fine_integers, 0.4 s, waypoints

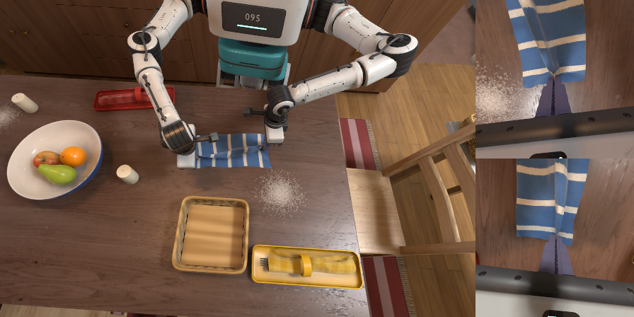R 542 -125 35, -24 -6 -97, 94 22 -25, 2. L 448 124 34, 0 0 -100, -97 -23 0, 2. Base. Camera 854 82 754, -42 -7 -90, -19 98 2
54230,-12501,3527,-18415,-23332,2956,180,44759,12404,3415,24642,-19410,28,230,0,0,0

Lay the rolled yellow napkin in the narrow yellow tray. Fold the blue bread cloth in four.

54363,-12469,3252,-18388,-23309,3015,0,44827,12521,3307,24649,-19422,31,0,-6,0,0
